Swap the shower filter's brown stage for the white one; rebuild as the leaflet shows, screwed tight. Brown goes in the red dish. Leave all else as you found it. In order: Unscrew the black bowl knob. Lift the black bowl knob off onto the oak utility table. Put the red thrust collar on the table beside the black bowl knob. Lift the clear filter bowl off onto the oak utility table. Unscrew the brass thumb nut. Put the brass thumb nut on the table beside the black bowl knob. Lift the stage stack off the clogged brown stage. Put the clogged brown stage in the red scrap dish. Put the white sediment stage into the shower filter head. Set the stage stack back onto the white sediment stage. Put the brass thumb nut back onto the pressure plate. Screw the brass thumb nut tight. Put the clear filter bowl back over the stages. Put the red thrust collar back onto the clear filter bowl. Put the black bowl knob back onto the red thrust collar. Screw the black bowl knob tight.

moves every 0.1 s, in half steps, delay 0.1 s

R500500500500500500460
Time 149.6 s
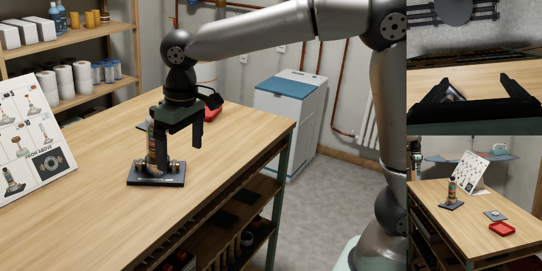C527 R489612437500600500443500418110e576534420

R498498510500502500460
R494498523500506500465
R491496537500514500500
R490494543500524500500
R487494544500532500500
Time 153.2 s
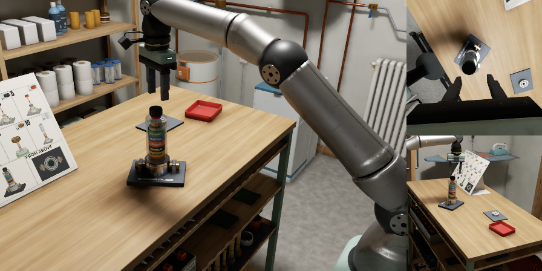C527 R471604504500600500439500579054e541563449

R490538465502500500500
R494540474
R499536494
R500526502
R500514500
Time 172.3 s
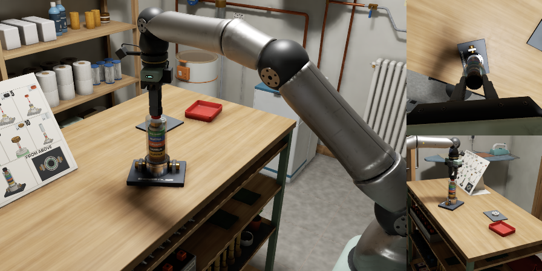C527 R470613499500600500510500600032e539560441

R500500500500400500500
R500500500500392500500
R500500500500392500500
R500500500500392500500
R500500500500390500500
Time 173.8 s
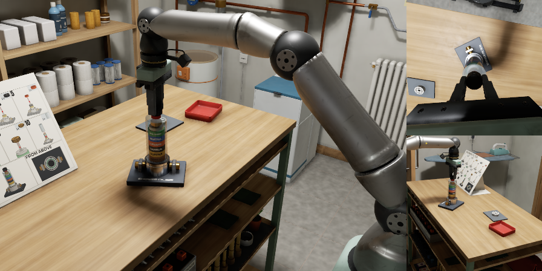C527 R470613499500600500475500403032e547559452

R500500500500392500500
R500500500500392500500
R500500500500392500500
R500500500500392500500
R500500500500390500500
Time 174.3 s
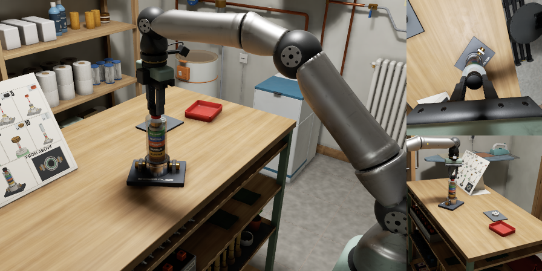C527 R470613499500600500571500430032e549559456

R500500500500390500500
R500500500500392500500
R500500500500396500500
R500500500500414500500
R500500500500438500500
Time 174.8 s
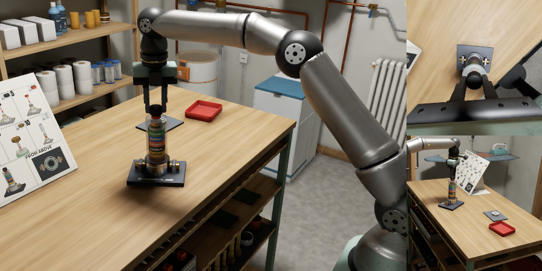C527 R470613499500600500597500525032e551560460

R500500500500466500500
hold
hold
R500500500500524500514
R500500500500550500500
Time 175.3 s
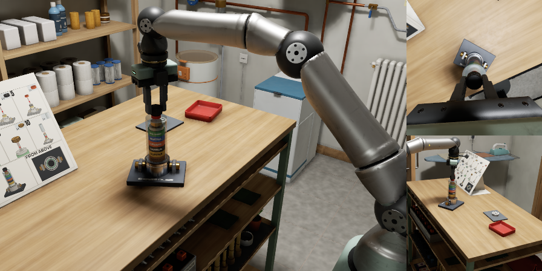C527 R470613499500600500585500553032e552561461

R500500500500578500500
R500500500500598500500
R500500500500608500500
R500500500500610500500
R500500500500608500500
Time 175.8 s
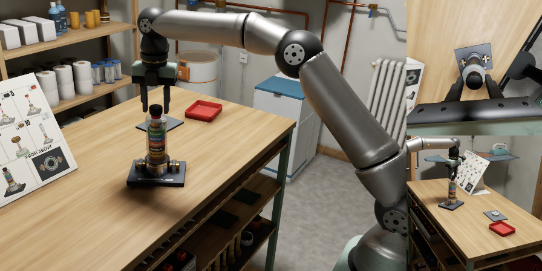C527 R470613499500600500598500478046e550560458

R500500500500608500500
R500500500500608500500
R500500500500608500500
R500500500500608500500
R500500500500610500500
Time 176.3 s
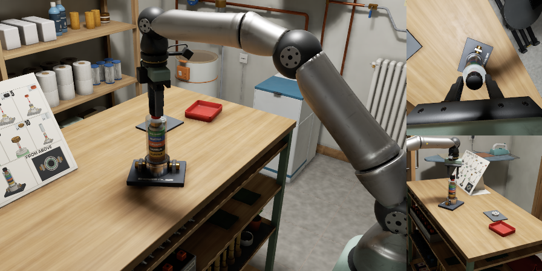C527 R470613499500600500531500405046e548559454

R500500500500610500500
R500500500500608500500
R500500500500608500500
R500500500500608500500
R500500500500610500500
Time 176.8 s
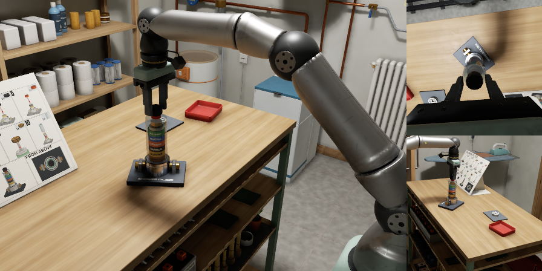C527 R470613499500600500433500426046e546558450

R500500500500608500500
R500500500500608500500
R500500500500610500500
R500500500500610502500
R500500500500608502500
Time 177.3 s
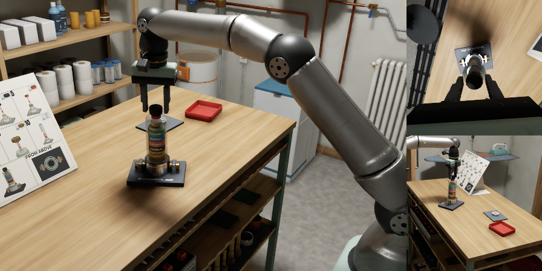C527 R470613499500600500402500522046e543559446

R500500500500608500500
R498500500500608500500
R500500500500610500500
R502500500500606500500
R500500500500584500500
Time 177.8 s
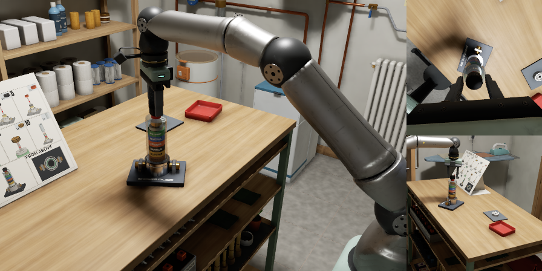C527 R470613499500600500470500595046e540560443

R500500500500556500460
R500500500500510500460
R500500500500464500460
R500500500500424500500
R500500500500400500500
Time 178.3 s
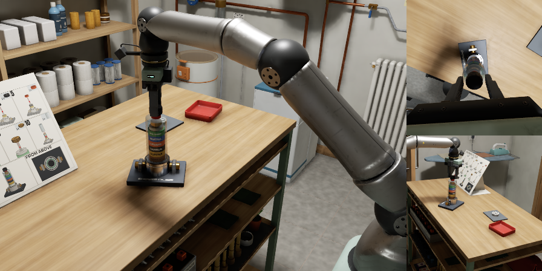C527 R470613499500600500500500600046e540560442

R500500500500392500500
R500500500500392500490
R500500500500392500490
R500500500500392500490
R500500500500392500500
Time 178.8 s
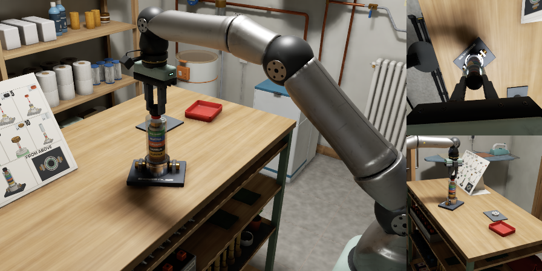C527 R470613499500600500415500553033e542559445

R500500500500390500500
R500500500500390500500
R500500500500392500500
R500500500500392500500
R500500500500392500500
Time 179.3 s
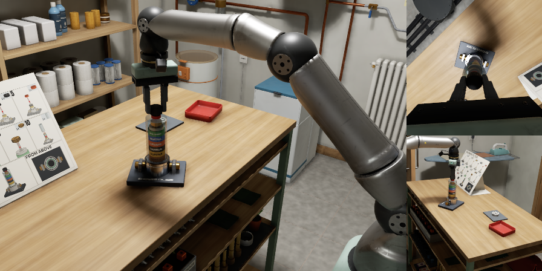C527 R470613499500600500411500454033e545559449

R500500500500390500500
R500500500500390500500
R500500500500392500500
R500500500500392500500
R500500500500392500500
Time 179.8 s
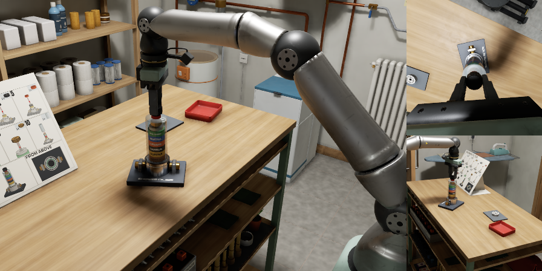C527 R470613499500600500496500400033e547559453

R500500500500392500500
R500500500500392500500
R500500500500390500500
R500500500500390500500
R500498500500392500500
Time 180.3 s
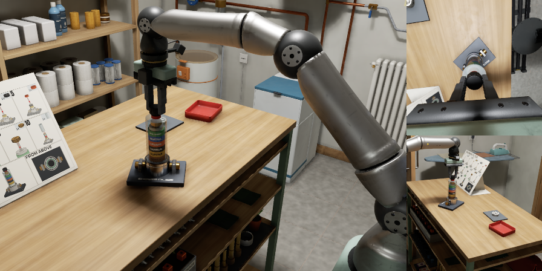C527 R470613499500600500585500447033e550559457

R500498500500392500500
R500498498500394500500
R500500498500414500500
R500498500500438500500
R500496500500468500500
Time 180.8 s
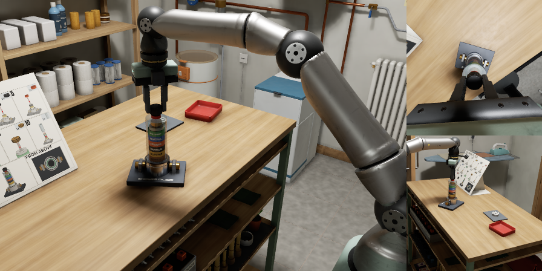C527 R470612499500600500592500540033e551560460

R500492500500490500500
hold
hold
hold
hold
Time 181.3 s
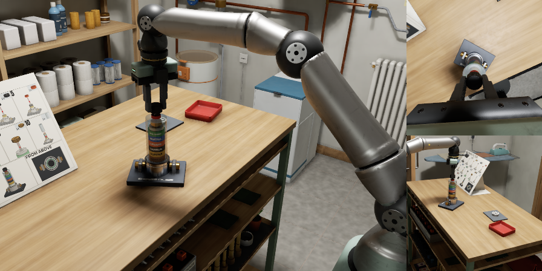C527 R470611499500600500585500553033e551561461

R500490500
R501478502500502500500
R513458513500506500500
R528444527500510500500
R547442544500522500500
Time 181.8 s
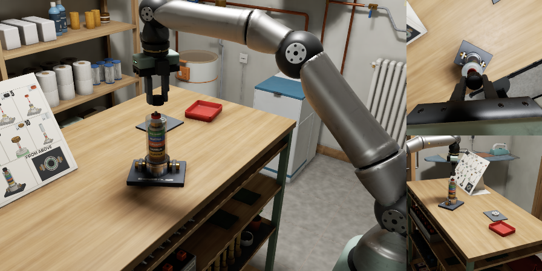C527 R472605501500600500587500550033e551561460

R560454560500532500500
R568482568500536500500
R570510568500538500500
R567538565500538498500
R560558560500536500500
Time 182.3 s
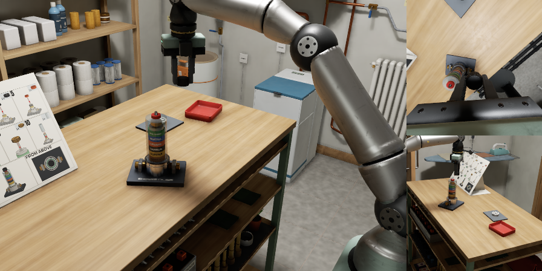C527 R489599518500600500598500520033e559558465

R551572551500536500500
R545580544500538500500
R538588540500538500500e524504520
R535592535500536500500
R530596530500536500500
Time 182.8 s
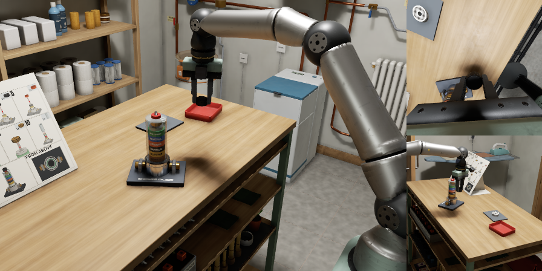C527 R502621531500600500599500485033e568557470

R523596524502538500500
R522598520502538500500
R517600516500534500500
R511596513500526500500
R507586506500516500500
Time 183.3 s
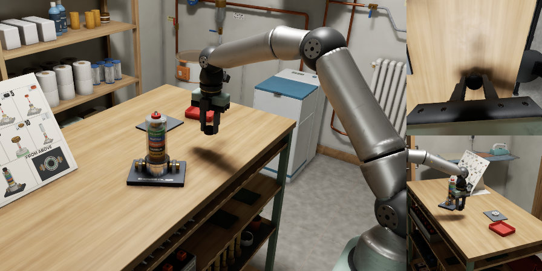C527 R508649537500600500588500452033e568561475

R504562501500508500500
R500538500
R500520500
R500512500
hold
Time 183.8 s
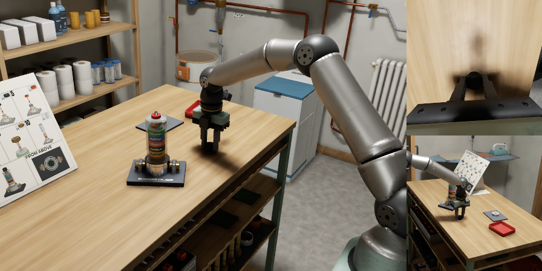C527 R508662538500600500585500448033e566566479

hold
hold
R500500500500500500518
hold
hold
hold
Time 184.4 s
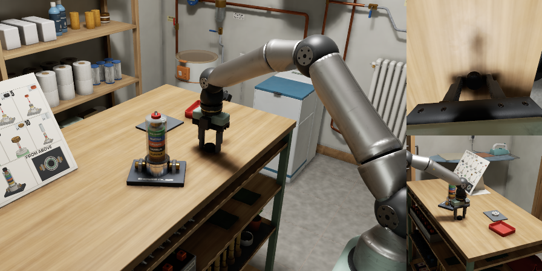C527 R508662538500600500585500448051e566567479

R500490500
R500470500
R497444497502502500496
R490422491500504500500
R482408481500508500500
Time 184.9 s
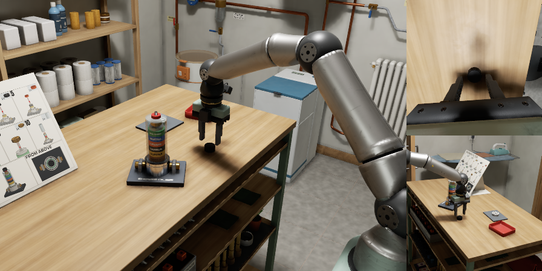C527 R508653537500600501585500447047e567564477

R477404476500514500500
R472406471500518500500
R467408467498518500500
R462412462498516500500
R458416459500516500500
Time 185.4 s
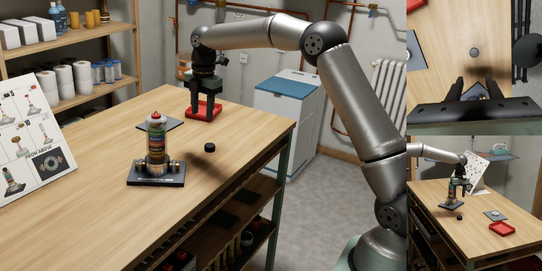C527 R500627529500600500576500435047e566557469

R453422454500518500500
R447428448500518500500
R440442442500516500500
R435458437500516500500
R432482432498516500500
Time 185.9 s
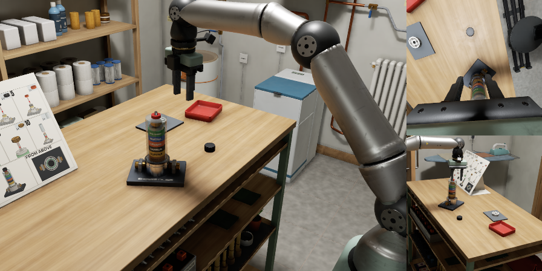C527 R486608515500600501565501424047e559555461

R430510432498516500500
R440532442500514500500
R457540457
R477536476500502500500
R490526491
